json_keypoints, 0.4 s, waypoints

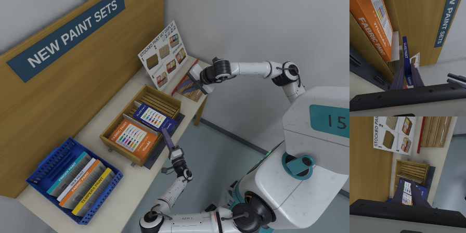R 615 40 328, 53 22 -82, -76 -31 -57, 22. L 562 188 122, 97 -23 3, -4 -2 100, 22. Base. Camera 191 470 1057, 38 -36 -85, -62 -79 5
{"right": {"points": [551.1, 13.7, 426.0, 630.8, 45.9, 339.7, 598.9, 33.1, 315.6]}, "left": {"points": [445.8, 215.9, 118.4, 561.7, 187.6, 142.8, 563.2, 188.5, 101.2]}, "base": [0.0, 0.0, 0.000]}

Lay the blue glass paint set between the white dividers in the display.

{"right": {"points": [550.5, 13.6, 425.6, 630.0, 46.0, 339.2, 598.3, 32.7, 315.2]}, "left": {"points": [446.3, 216.1, 101.7, 562.1, 187.8, 125.2, 563.8, 188.6, 87.4]}, "base": [0.6, 0.0, 0.000]}
